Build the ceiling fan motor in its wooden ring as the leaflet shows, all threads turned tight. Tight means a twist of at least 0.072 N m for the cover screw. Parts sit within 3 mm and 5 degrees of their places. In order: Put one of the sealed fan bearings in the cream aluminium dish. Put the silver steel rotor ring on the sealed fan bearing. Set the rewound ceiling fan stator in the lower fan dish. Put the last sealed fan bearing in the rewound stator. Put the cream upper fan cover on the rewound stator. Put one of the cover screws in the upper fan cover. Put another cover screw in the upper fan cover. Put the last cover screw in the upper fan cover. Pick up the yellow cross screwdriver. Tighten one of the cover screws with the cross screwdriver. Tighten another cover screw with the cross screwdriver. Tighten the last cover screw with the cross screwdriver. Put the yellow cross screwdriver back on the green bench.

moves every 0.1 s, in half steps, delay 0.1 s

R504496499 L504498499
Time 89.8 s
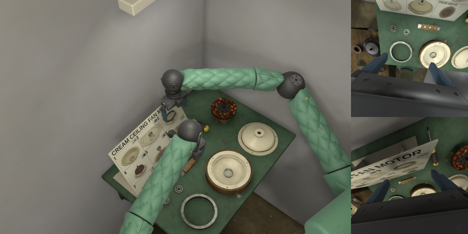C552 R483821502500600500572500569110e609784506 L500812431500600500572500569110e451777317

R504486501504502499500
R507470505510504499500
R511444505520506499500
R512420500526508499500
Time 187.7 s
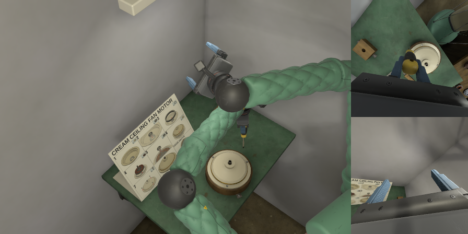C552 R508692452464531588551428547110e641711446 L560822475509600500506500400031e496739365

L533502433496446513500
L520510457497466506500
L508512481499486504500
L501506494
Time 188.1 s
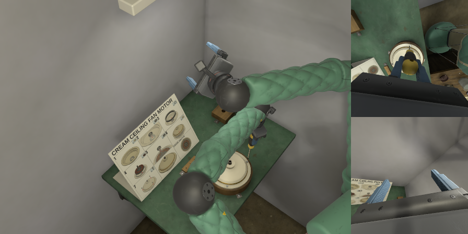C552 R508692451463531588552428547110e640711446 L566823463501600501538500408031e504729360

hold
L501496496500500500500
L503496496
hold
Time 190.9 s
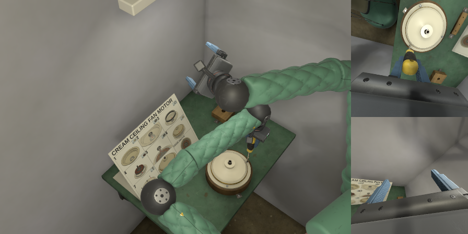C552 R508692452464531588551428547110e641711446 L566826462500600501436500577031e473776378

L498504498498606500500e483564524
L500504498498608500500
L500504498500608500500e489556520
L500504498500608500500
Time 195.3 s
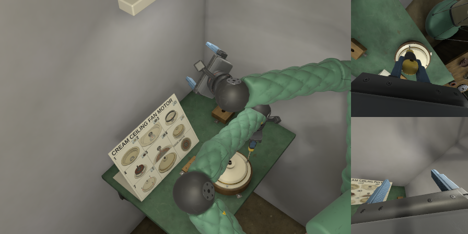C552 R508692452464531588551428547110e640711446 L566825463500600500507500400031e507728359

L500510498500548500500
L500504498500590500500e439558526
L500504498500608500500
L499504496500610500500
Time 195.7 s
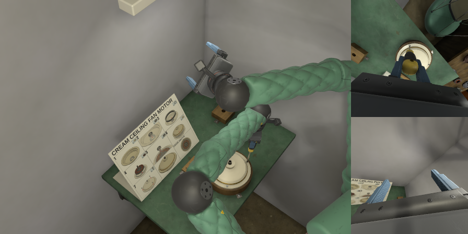C552 R507692452464531588551428547110e640711446 L566826463499600500456499410031e497737363

L501504496500608498500
L501504496500612498500e441574528
L501504496500610498500
L501504496500610500500
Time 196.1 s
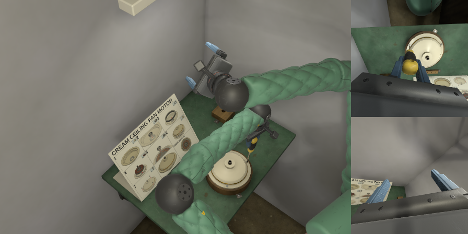C552 R507692452464531588551428547110e641711446 L566826463500600500408500461031e486750368

L499504496500612498500e453576528
L497504496498612498500
L499504496498610498500
L499504496500610500500e467572527
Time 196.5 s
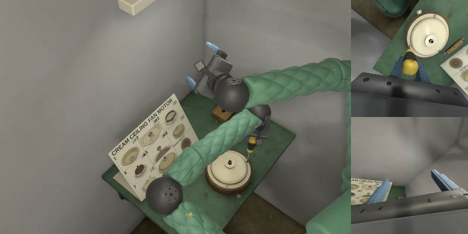C552 R507692452464531588551428547110e641711446 L566826462500600500413500549031e478763373

L499504496500612500500
L498504498498610500500e477558521
L498504498498606500500e484544516
L500504498500600500500
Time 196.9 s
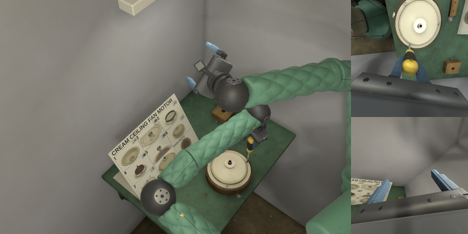C552 R507692452464531588551428547110e641711446 L566826462500600500467500594031e474773376

L500504498500602502500e485556522
L500504500498608502500
L500504500498610500500e485562524
L500504498500610500500
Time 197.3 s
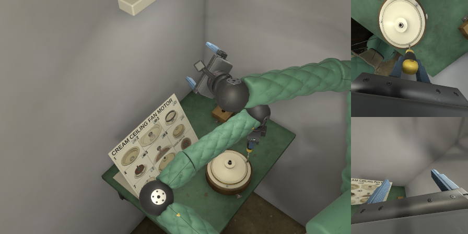C552 R508692452464531588551428547110e641711446 L566826463500600500552500586031e472783381

L500504498500610500500
L500504498500612500500e490558519
L500504498500610500500
L500504498500606500500
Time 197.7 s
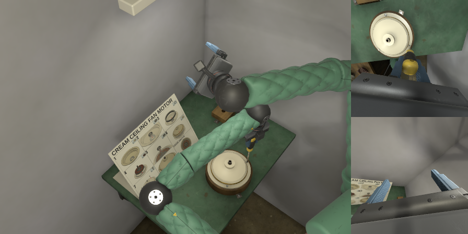C552 R508692452464531588551428547110e641711446 L566826463500600500595500530031e470794385

L500504500500574500500
hold
L500504498500506500500
hold
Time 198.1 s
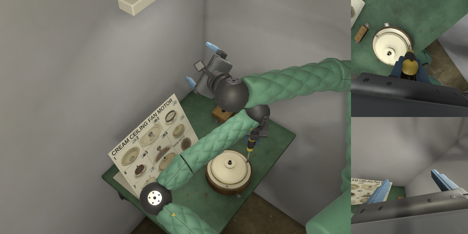C552 R507692452464531588551428547110e641711446 L565826463500600500599500488031e470798387

hold
L500496498e499492496
L502488500500498500500e503472490
L502486498500474502500e503450479
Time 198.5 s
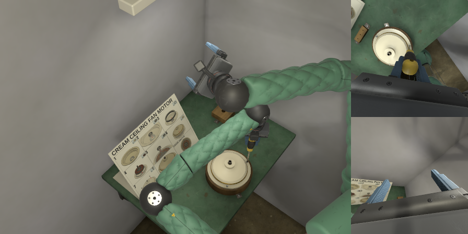C552 R507692452464531588551428547110e641711446 L565826463501600500599499488031e470795385

L501490496500442502500e505450479
L501494496500420500500e504460481
L500498498500408498500
L500496498500396500500e506460481
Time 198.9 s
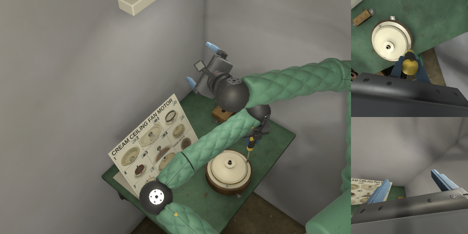C552 R508692451464531588551428547110e641711446 L566825462500600500594500534031e472784381

L500496498500392500500
L502496498502392500500e509454479
L501496496502400500500
L501494496500402500500e507476489
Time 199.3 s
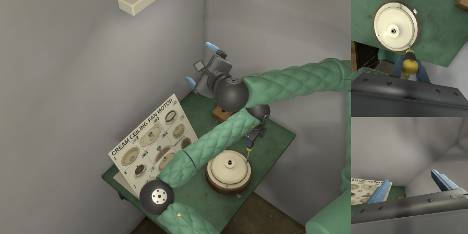C552 R507692452464531588551428547110e641711446 L565825463500600500541500591031e474772376

L502496498500400500500
L502500500500396500500
L502496498500394500500
L504496497500392500500e524450481
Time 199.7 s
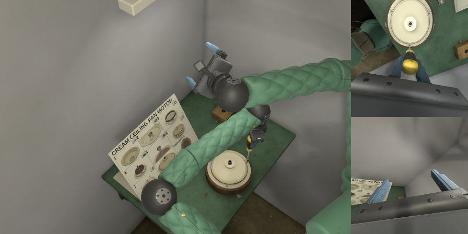C552 R507692452464531588551428547110e641711446 L565825462500600500456500590031e478764373

L504496497500392500500
L504496497500390500500e532444482
L502496498500390500500
L500496498500392502500
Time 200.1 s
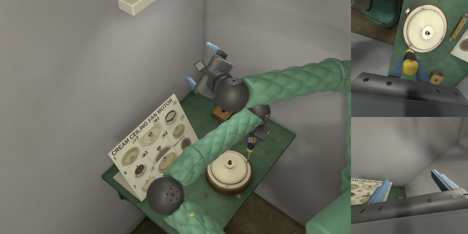C552 R508692452464531588551428547110e641711446 L566825462501600500408501538031e485750368

L500498500500394502500e544446484
L502496500500392500500
L504496499500388500500e554442483
L502496498500390500500
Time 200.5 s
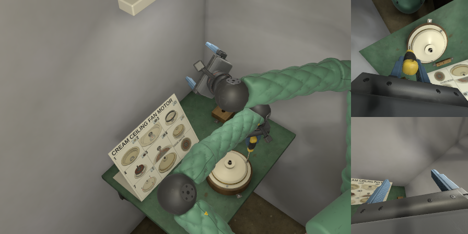C552 R507692452464531588551428547110e641711446 L566825463500600500409500459031e496737363

L502496498500390502500
L500498500500390502500e571444486
L500496500500392500500
L500496500500394500500
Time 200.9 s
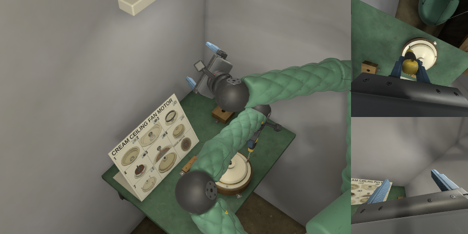C552 R508692452464531588551428547110e640711446 L566825463500600500478500402031e512724358

L500504498500428500500
L502512498
L499510496500532500500
L499504496500582500500e432548521
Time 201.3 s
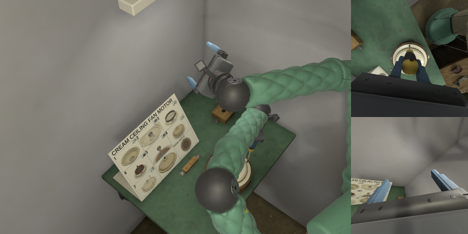C552 R508692452464531588551428547110e640711446 L566827463500600500506500400031e517721358

L499504496500604498500
L499504496500608498500
L499504496502612498500e415572530
L501504496500612498500
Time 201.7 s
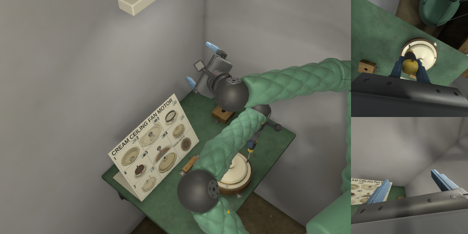C552 R507692452464531588551428547110e640711446 L566827463500600500436499423031e501733362

L501504496500612500500
L501504496500612498500e433578529
L499504496500610498500
L499504496500612498500
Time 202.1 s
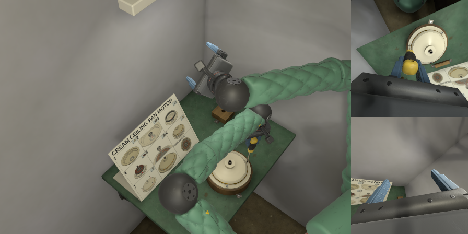C552 R508692452464531588551428547110e641711446 L566827462499600500400499494031e488746367

L500504498498612498500e447580529
L500504498498610498500
L499504496500612500500e459574528
L499504496500610498500
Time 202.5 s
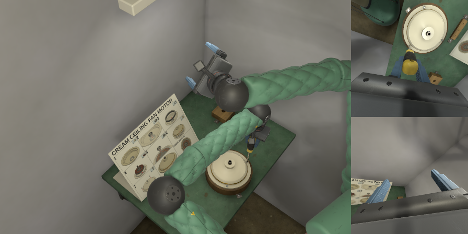C552 R507692452464531588551428547110e641711446 L566827462499600500428499570031e480760372

L498504498498610500500e467574527
L498504498498612500500
L498504498498610500500e479558521
L500504498498604500500e484540514
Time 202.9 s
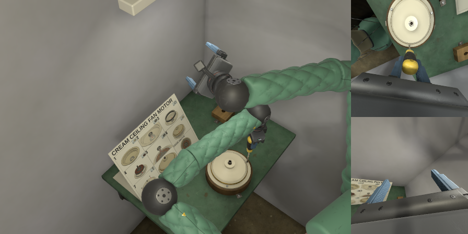C552 R508692452464531588551428547110e641711446 L566827462500600500503500600031e475772376

L500504498500602500500
L500504498500610500500e483560522
L500504500498610500500
L500504500498610500500e485562524
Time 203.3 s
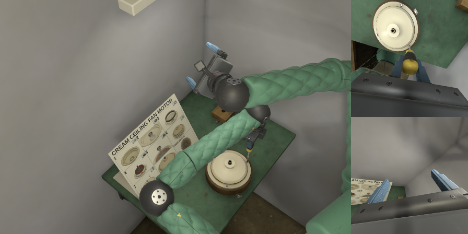C552 R508692452464531588551428547110e641711446 L566827463500600501579500561031e472781380

L500504498498610500500
L500504498500612500500
L500504498500580500500e492548515
L500504498500538500500
